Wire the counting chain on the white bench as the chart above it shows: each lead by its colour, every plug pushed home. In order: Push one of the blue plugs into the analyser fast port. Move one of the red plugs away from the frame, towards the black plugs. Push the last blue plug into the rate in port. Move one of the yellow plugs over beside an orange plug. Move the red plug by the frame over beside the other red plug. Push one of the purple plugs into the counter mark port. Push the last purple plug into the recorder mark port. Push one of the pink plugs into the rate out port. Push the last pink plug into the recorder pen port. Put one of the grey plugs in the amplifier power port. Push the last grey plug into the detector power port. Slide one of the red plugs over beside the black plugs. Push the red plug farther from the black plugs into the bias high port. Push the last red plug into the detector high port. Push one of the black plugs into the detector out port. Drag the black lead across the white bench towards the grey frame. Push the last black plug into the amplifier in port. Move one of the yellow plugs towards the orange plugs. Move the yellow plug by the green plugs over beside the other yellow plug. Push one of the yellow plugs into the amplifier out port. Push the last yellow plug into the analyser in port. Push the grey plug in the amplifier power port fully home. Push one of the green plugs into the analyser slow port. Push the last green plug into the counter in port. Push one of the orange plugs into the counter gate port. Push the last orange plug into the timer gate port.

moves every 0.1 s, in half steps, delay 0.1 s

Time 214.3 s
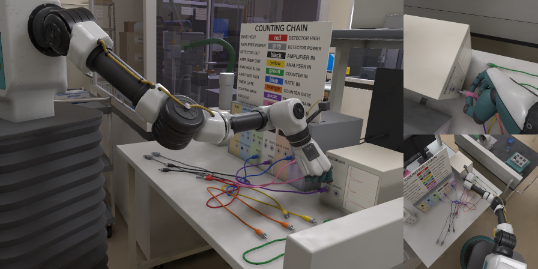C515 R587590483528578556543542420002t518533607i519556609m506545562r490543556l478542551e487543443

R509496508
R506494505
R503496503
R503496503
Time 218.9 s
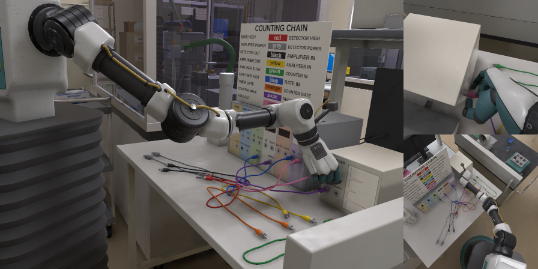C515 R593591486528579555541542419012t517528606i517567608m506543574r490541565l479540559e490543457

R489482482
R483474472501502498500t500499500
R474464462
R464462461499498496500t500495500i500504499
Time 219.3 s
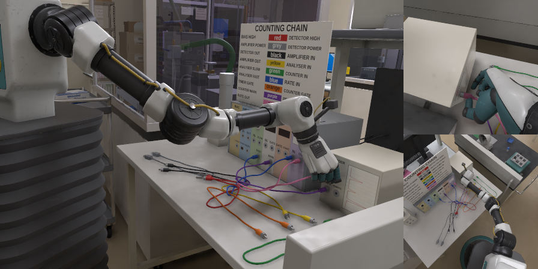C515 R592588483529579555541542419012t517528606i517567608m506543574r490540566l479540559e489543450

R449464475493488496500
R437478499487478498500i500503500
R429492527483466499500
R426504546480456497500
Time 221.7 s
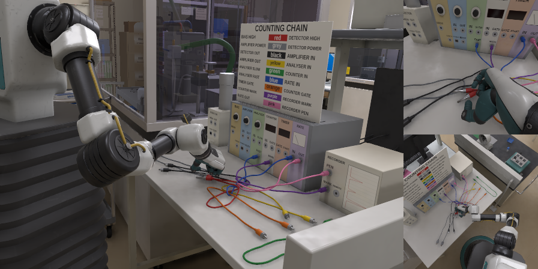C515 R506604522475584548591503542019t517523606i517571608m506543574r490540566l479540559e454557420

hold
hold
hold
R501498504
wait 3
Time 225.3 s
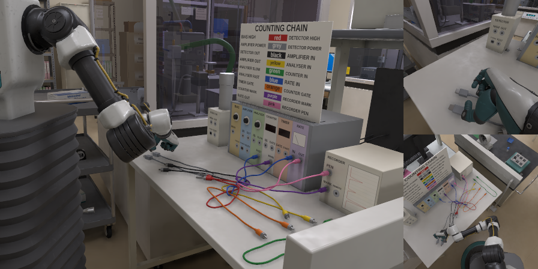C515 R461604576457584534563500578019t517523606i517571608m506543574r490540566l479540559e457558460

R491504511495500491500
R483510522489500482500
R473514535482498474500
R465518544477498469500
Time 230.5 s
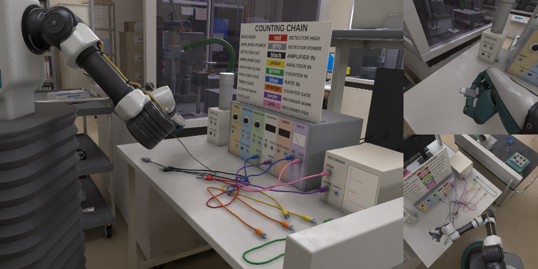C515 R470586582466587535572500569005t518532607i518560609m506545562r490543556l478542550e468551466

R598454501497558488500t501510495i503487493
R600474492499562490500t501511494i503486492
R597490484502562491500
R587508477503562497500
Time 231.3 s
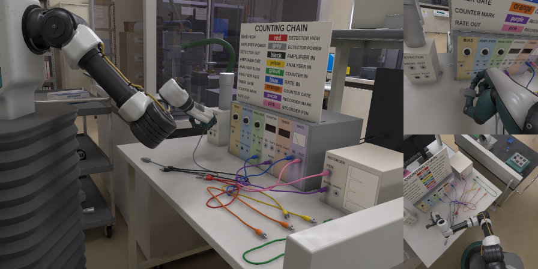C515 R507583577508587548600495493005t517532607i520560609m506545563r490543556l478542550e469553475

R561550487507562502500
R562552490504562501500
R564554492504564499500
R559550495502562499500
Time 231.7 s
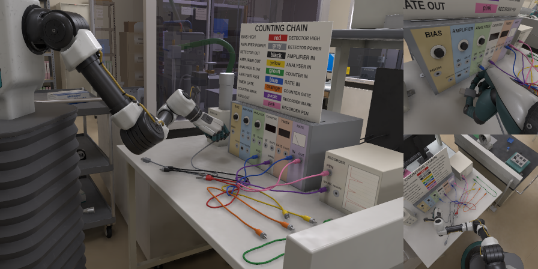C515 R521593574527586544587497452005t518532607i520560609m506545563r490543556l478542550e460562487

R552546499504562499500
R538534503504556499500
R524524505504548499500
R510512505502534499500
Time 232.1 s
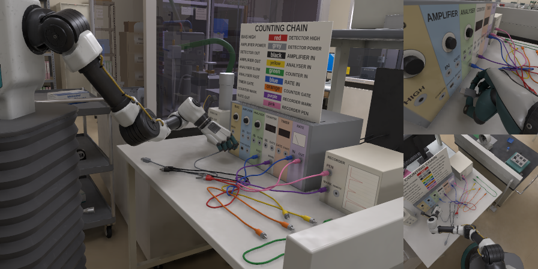C515 R533601573543584532561499421005t518532607i520560609m506545563r490543556l478542550e454563507

R504504505502522499500t502510495i501488493
R501498502502512499500t502509496i500489494
Rt501505498i499492496m500500499
Rt501504497i499493496
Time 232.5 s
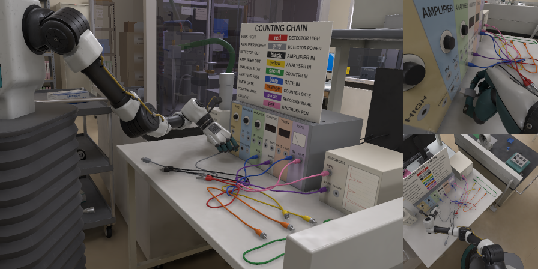C515 R534603574548584527549500413005t518532607i519560609m506545563r490543556l478542550e453560517

hold
hold
hold
hold
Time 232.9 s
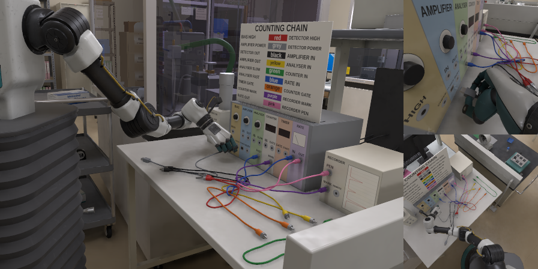C515 R534603574548584527549500413005t519532607i518560608m506545562r490543556l478542550e453560517

R495496497
hold
R497496497
hold
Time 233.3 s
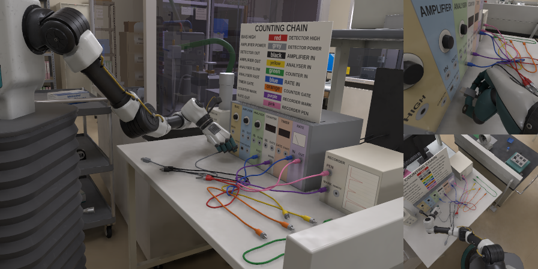C515 R534603574548584527549500413006t519532607i518560608m506545562r490543556l478542550e453561517

hold
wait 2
Rt498504497m500500501
hold
R502498499499498502500
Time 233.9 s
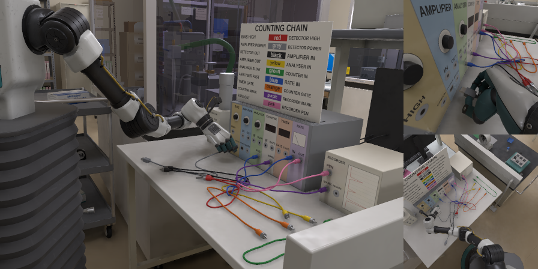C515 R534603574548584527549500413006t519532607i518560608m506545562r490543556l478542550e453561517

R514506504496492507500
R521508508495488510500
R520504511
R514498506t499504498
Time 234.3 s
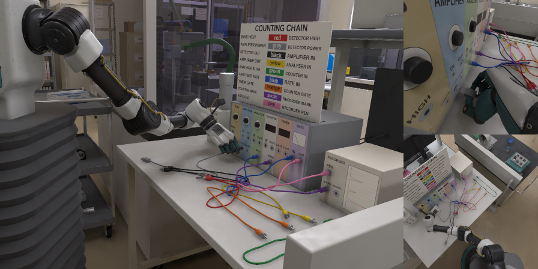C515 R537605575542587527553500415006t519532607i518560608m506545563r490543556l478542550e454559519

R507496504
R504494501
R502494501500500500500
R502494501
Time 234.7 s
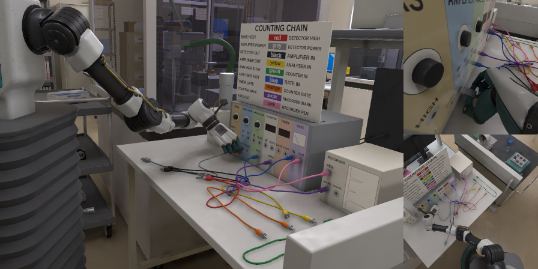C515 R539605576542587527554500416006t518532607i518560608m506545563r490543556l478542550e455557522

R501496502
R499496502
R499494502
R499492502
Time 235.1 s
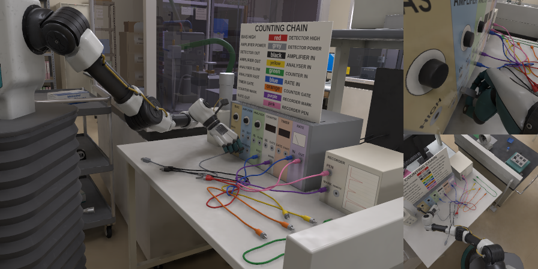C515 R539605577542587526553500415006t518532607i518560608m506545563r490543556l478542550e455556523

R501490502t499505497i502491495
R503490503t499506497i502490495
R505488503t499508496i502489494
Rt500509495i502488493
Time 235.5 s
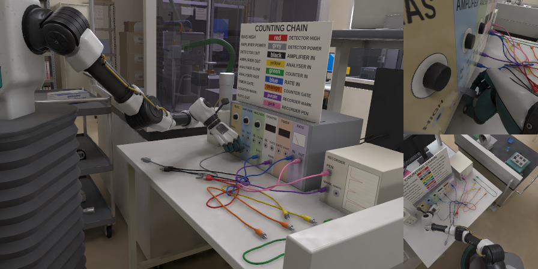C515 R540604577542587526553500415006t518532607i518560608m506545563r490543556l478542550e455556524

Rt501510495i503487493
R501492502t501511494i503486492
hold
hold
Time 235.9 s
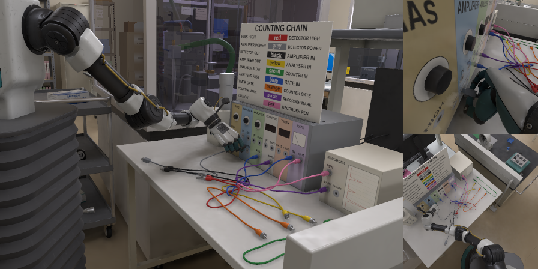C515 R540604577542587526553500415005t517532606i520560609m506545563r490543556l478542550e455555524

hold
hold
hold
hold
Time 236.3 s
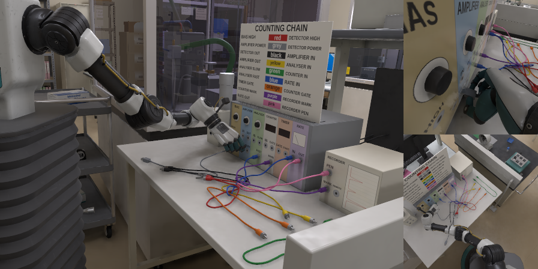C515 R540604577542587526553500415005t517532606i520560609m506545563r490543556l478542550e455555524

R502494506t502517491i502481487l500500501
R505492509t503519489i503478485
R505492511t503520489
R507492510
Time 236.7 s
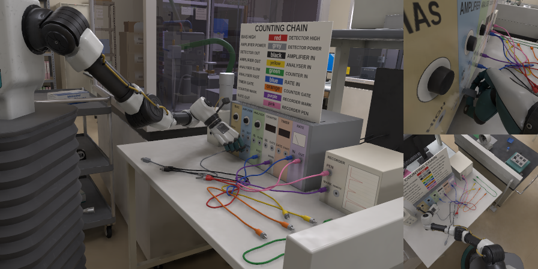C515 R541604577542587526553500415005t517532607i518560609m506545563r490543556l478542551e455555525

R507492510t503520488
R507492510
R508492512
R508490514
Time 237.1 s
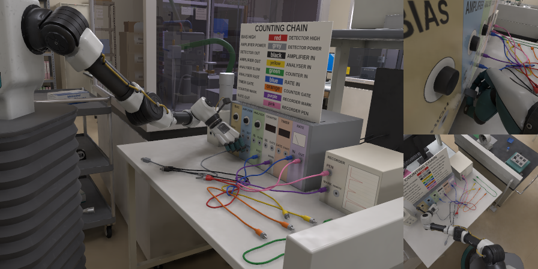C515 R541604578542587526553500415005t517532607i518560609m506545563r490543556l478542551e455554527

R511490516
R511490516
hold
hold
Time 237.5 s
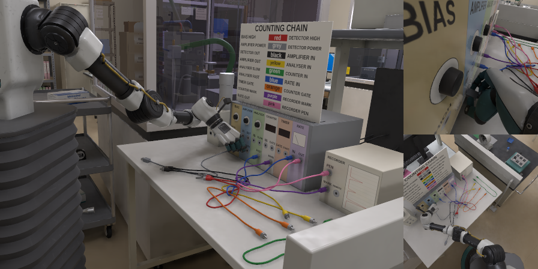C515 R542604578542587526553500415005t515532606i518561609m506545563r490543556l478542551e455552528

hold
hold
hold
hold
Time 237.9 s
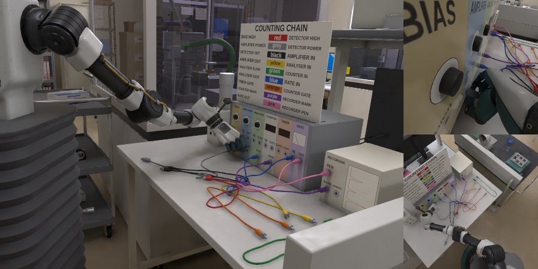C515 R542604578542587526553500415005t515532606i518561609m506545563r490543556l478542551e455552529

R502492506
R495494497500500500500t504516492i504483490
R495496497t501506497i501493497
R495496497t500499500i500501500
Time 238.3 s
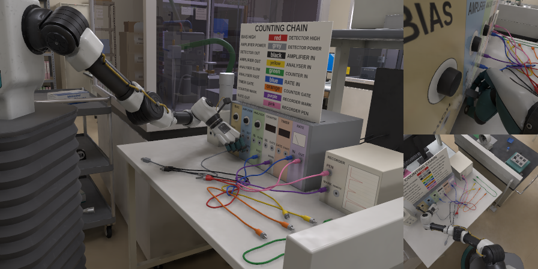C515 R542604578542587526553500415005t516532607i518560609m506545563r490543556l478542551e456553527

Rt499496501i499503500
Rt499494502i499505500
Rt500492501i499508499m500499505r500498504l501498503
Rt501497499i499506499m500500506r500499503l500499503
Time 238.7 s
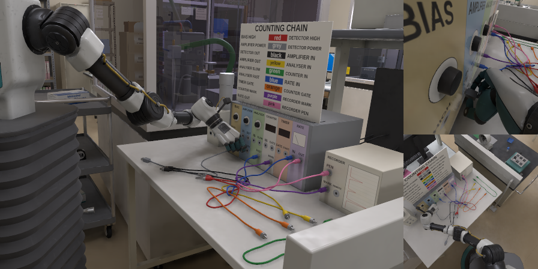C515 R542604578542587526553500415012t515528608i517565609m506545563r490543556l478542551e456553527

Rt502499498i500502499m500500506r500498506l500499504
Rm500500506l500499502
Rm500499505r500500504l500500502
Rm500500502r500500502l501498503
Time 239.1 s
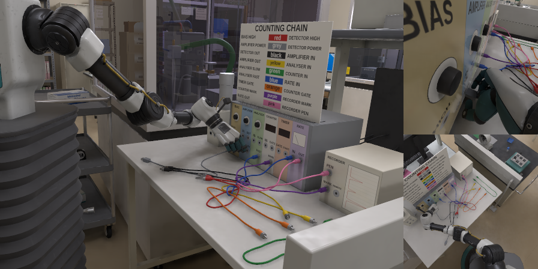C515 R542604578542587526553500415016t517525606i517569608m506544571r490541562l478540555e456553527

Rm500500502r500500502
Rm500500503r500500502l501499503
Rr500500502
Rr500499501
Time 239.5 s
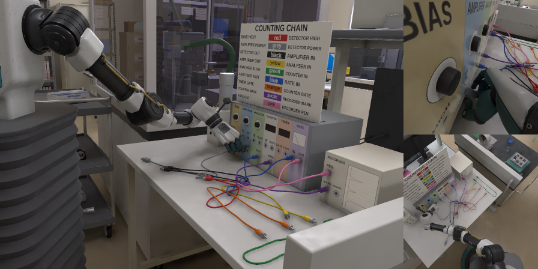C515 R542604578542587525553500415016t517525606i517568608m506543574r490541565l479539559e456553527

Rm499500502r500499501
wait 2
R498494499
R495490497
R487482491
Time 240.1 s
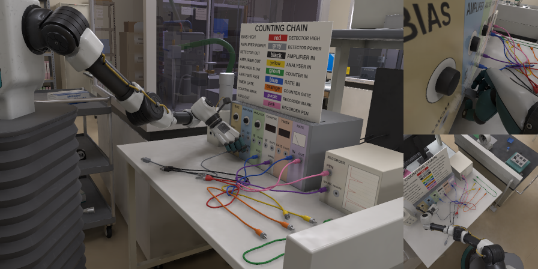C515 R541604578542587525553500415015t517525606i517568608m506543575r490540566l479539559e455554527

R479474485i500501500m501501500
R467464480m501500499
R460458476501496498500t500498500i500502499
R453454474503488497500m500500499
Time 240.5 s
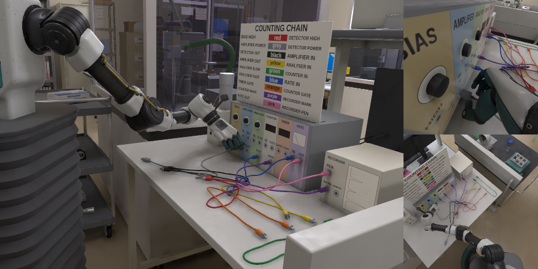C515 R538600576542587526553500415016t517525606i517569608m506544575r490540566l479539559e456557521

R449454475503478497500i500501500
R442454481503464497500
R434460488503454497500
R422468489503446497500
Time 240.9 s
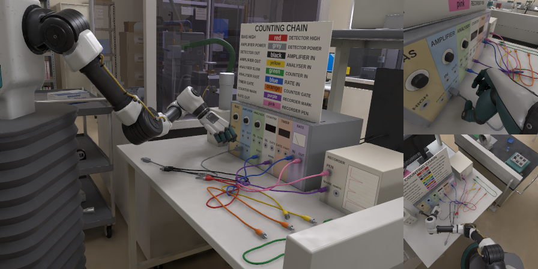C515 R528591572540586534565500424019t517523606i517571608m506544574r490540566l479539559e457562504

R412476490501442498500
R405484488501440498500
R400490487500440500500
R399496488498440501500
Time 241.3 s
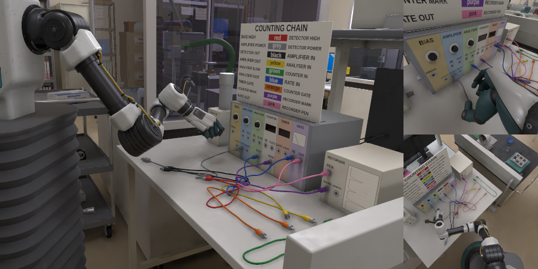C515 R511586570526584547589499454019t517523606i517571608m506544574r490540566l479539559e459563482

R401498489499440502500
R401502489497440503500
R402508491497438503500
R405520494495440504500
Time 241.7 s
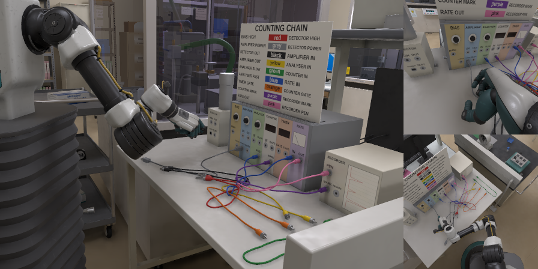C515 R490586567504585552600499493019t517523606i517571608m506544574r490540566l479539559e461557464

R407530494495440506500
R410542493497440505500
R420548490499440504500
R432552487501440504500
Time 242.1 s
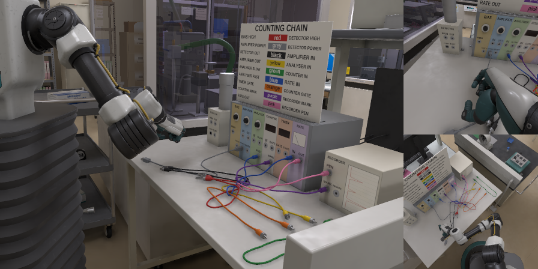C515 R471592565481587546594502534019t517523606i517571608m506544574r490540566l479539559e459554454

R441550484503440503500
R453540482507448502500
R463528481508456500500
R477518484506468500500
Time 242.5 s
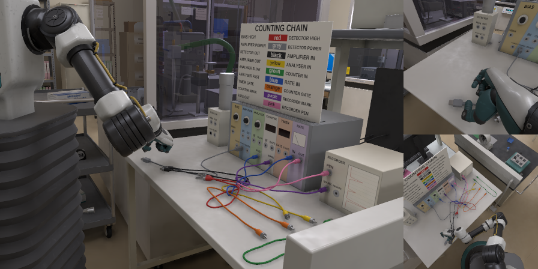C515 R458601561463585537574503568019t517523606i517571608m506544574r490540566l479539559e459549447

R485510490504478501500
hold
hold
hold
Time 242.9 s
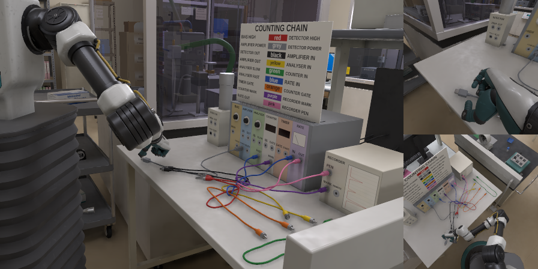C515 R454604559457584533561500579019t517523606i517571608m506544574r490540566l479539559e462545445

R499500502500500500500
hold
R498506509
R494514516500498500500
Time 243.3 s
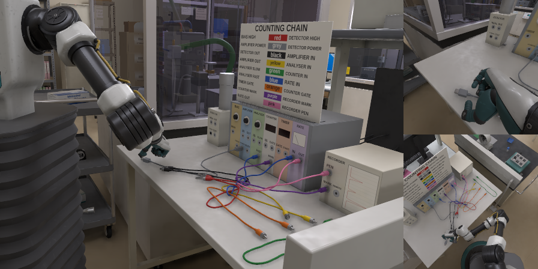C515 R454604559457584533561500579019t517523606i517571608m506544574r490540566l479539559e462545445

R489524528500496500500
R483530534500494500500
R484532530
R487530518500496500500
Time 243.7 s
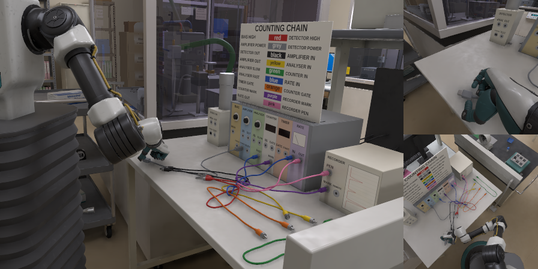C515 R452610564456584532559500581019t517523606i517571608m506544574r490540566l479539559e453555448

R494526508
R499518502
R500508500
R498504501
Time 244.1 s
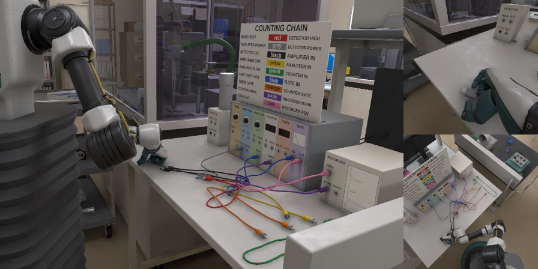C515 R451614565455584532558499582019t517523606i517571608m506544573r490540566l479539559e447560451

hold
R498504501t500505500i500495500
hold
Ri500495500
Ri501495500
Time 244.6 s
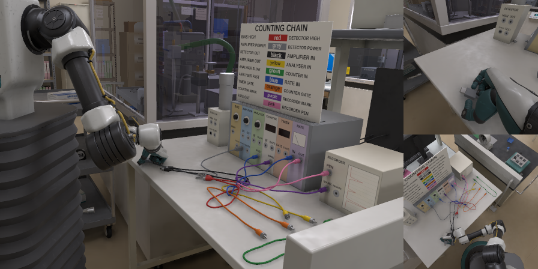C515 R451614565456584532558499582014t518526606i517567607m506544573r490540566l479539559e447561451

hold
Rt500502501i501495501
Rt499503500i500495500
Rt499503500i500495500
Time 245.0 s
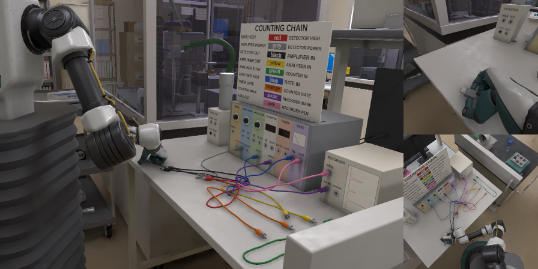C515 R451614565456584532558499582009t518529606i518562608m506544573r490540566l479539559e447561451

Ri500499500
Rt500505498i501495497m500500499r500500499l500500499
Rt501511495i502489494m500500497r500500497l500500497
Rt501515493i503485491l501500497
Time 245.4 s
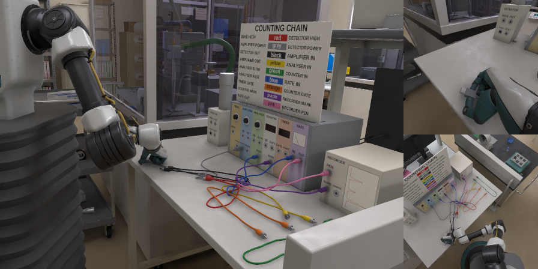C515 R451614565456584532558499582006t518531606i518560608m506544573r490540566l479539559e447561451

Rm500500497r500500497
Rt501516492i503483491m500500497r500500497l501501497
Rm500500497
R498502501t501515492m500500497r500500497
